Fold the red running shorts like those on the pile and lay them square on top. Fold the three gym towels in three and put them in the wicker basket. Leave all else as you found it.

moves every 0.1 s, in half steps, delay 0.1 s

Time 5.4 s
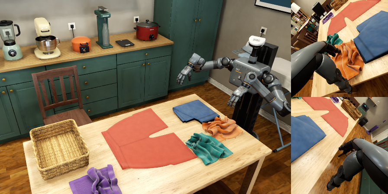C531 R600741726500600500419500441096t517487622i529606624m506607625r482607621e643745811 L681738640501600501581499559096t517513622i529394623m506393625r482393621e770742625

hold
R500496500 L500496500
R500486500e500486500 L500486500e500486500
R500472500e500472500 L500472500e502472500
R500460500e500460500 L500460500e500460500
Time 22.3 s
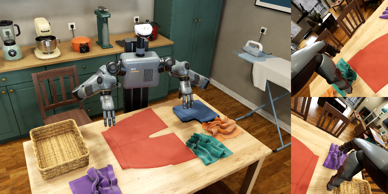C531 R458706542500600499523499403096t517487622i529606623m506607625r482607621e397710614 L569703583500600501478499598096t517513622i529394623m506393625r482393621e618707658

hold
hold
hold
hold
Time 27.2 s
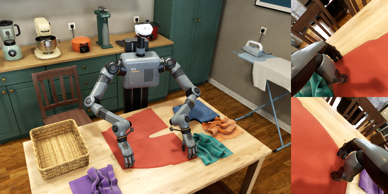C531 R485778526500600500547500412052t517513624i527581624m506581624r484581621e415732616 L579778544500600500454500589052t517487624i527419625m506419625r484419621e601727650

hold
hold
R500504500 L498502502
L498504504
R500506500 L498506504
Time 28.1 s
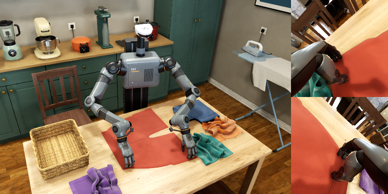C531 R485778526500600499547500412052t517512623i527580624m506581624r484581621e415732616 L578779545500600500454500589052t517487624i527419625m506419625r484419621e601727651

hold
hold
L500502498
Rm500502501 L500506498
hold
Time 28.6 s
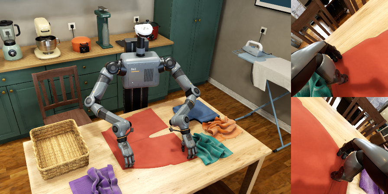C531 R485778526500600499547499412052t517512623i527580625m506580625r484581621e415732617 L578780545500600500454500589052t517487624i527419625m506419625r484419621e601727651

Ri500502500 L500506500
Rt500501500
Ri500502499 L500506500
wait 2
R500508502t500505500i500495500m500495500r500495500 L500506502t500495500i500505500m500505500r500505500
R498508504 L498506504
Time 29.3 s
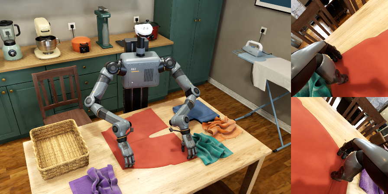C531 R485778526500600499547499412052t517513623i527582624m506581625r484581621e415732617 L578780545500600500454500589052t517488623i527419625m506419624r484419621e601728651

R497508506m500495500r500495500 L497506506t500495500i500505500m500505500r500505500
R497508506t500504500i500496500m500495500r500495500 Lt500495500i499506500m500505500r500505500
R495508506t500504500i500495500m500495500r500495500 L498506504m500505500r500505500
R495508506t501504500m500495500r500495500 L497506506t500496500i499506500m500505500r500505500
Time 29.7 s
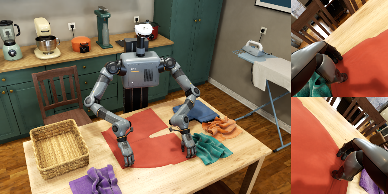C531 R485778527500600499547499412042t516517624i526576624m506575625r485574621e415732617 L578780546500600500454500589041t517484624i526426625m506426624r485426621e601728652

R495506506t501504500i500496500m500495500r500495500 L497506506t500495500i499506500m500505500r500505500
R495506506t501504500i500496500m500495500r500495500 L497506506t500496500i499506500m500505500r500505500
R495508506t500504500i500496500m500495500r500495500 L499506506t500496500i499507499m500505500r500505500
R497508506t500504500i500496500m500495500r500494500 L499506506t500495500i499507499m500505500r500505500
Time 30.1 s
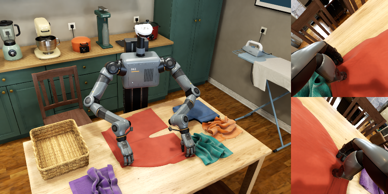C531 R484778528500600499547499412033t517521623i526571625m506570625r486568621e414732618 L577780547500600500454500589030t516479624i525432625m506432624r486432621e601728652

R497506506t500504500i500495500m500495500r500494500 L499506506t500495500i499506500m500505500r500505500
R495508506t500504500m500495500r501494500 L497506506t500495500i500504500m500505500r500505500
R495508506t501504500i500495500m500495500r501494500 L497506506t500495500i500505500m500505500r500505500
R495508506t501504500i500495500m500495500r501494500 L499508506t500495500i499506500m500505500r500505500
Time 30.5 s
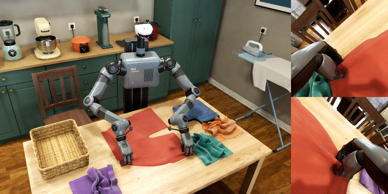C531 R483778530500600499547499412023t516526623i525567625m506564625r486561621e413732619 L577780548500600500454500589019t517474624i525439625m506438624r486438621e601728653

R495508506t500504500i500495500m500495500r501494500 L499508506t500495500m500505500r500505500
R495508506t500504500i499494500m500495500r501494500 L499508506t500494500i499506500m500505500r500506500
R495508506t500504500i499494500m500495500r501494499 L499508506t500494500i499507499m500505500r501506500
R495508506t501504500i499494500m500495500r501494499 L499508508t500493500i499508499m500505500r501506500
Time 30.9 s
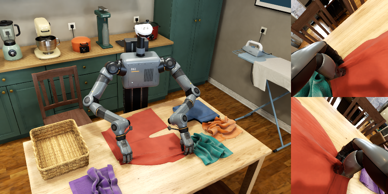C531 R483778531500600499547499412013t516530623i525561625m506559625r487554622e412732620 L576780549500600500454500589010t517470624i524443626m506444625r487445621e601729654

Rt501505500i499493499m500495500r500495500 Lt500492500i500504499m500505500r501506500
Rt500505500i499493499m500495500 Lt500497499m500506499
Rt500505500i499493500m500495500r500498500 Lm500505499r500503499
Rt500506500i499494500m500494500 Lt500482494i499511496m500506497
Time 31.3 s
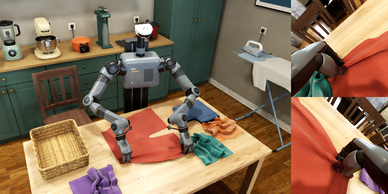C531 R483778531500600499547499412005t516533624i524555625m506554625r487549621e412733620 L576780549500600500454500589004t518468625i524448625m506447626r487451622e602729654

Rt501502499i499493498m500494499 Lt502469489i499517493m500508496
Rt502516495i499490496m500494497 Lt504461482i498520490m500509494
Rt504530489i499484493m500491495
Rt505540482i498480490m500489493 Lm500509495
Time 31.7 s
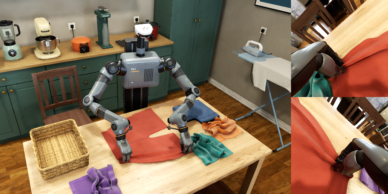C531 R483778531500600499547499412002t516532625i524549624m506551625r487548621e412733620 L576780550500600500454500589000t518465624i524449625m506449624r487452621e602729654

hold
Li498523489
Rm500488494
R496508500
R496504500 L502500500
R498500500 L502490500
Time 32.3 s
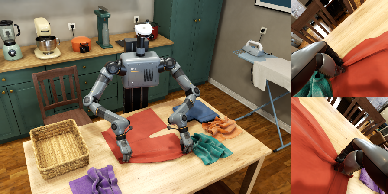C531 R483778531500600499547499412001t516535624i524551625m506552625r487548621e412733620 L575780550500600500454500589000t518464624i524448625m506449624r487452621e602729654

R498492500 L502478502e510488499
R496482502 L500466504
R496474504 L497458508
R496470504 L495450512
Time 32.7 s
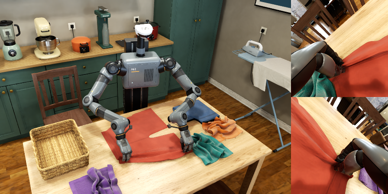C531 R482776532500600500547500412001t516535624i524551625m506552626r487549621e411732620 L576776550500600500454500589000t518464624i524448625m506449624r487452621e603727654

R495470506 L495448514
R495472508 L493452515
R495474510 L490452519
R493474511e484488501 L488454525
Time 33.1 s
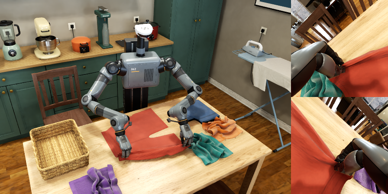C531 R482770533500600500547500412001t516535624i524551625m506552626r487549621e409730620 L574765553500600500454500589000t518464624i524448625m506449624r487452621e605725655

R493474513 L485456527
R491476515 L485458529e512488505
R490478517 L485460531
R490480519 L483462533
